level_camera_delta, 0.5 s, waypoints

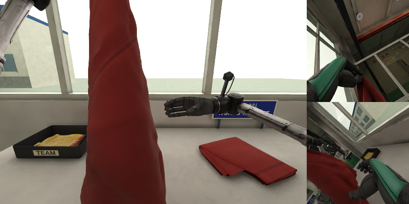R 79 115 369, -74 6 -67, -67 3 74, 73, tips 15 3 125, 21 91 125, 4 91 125, -13 91 122, -27 93 108. L -86 -237 265, 93 26 -26, -26 97 5, 0, tips 15 -40 125, 22 -52 126, 2 -47 124, -12 -47 122, -28 -49 109. Base. Head 0 -2. Camera 1212, 0 25 97, 100 0 0

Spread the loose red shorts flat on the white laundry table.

R455500524490499501499t500501500i500499500m500500500r500500500l500500500 L500499500500500500501t504463481i496524489m502508496r500500500l500501500 B500500500 E500501
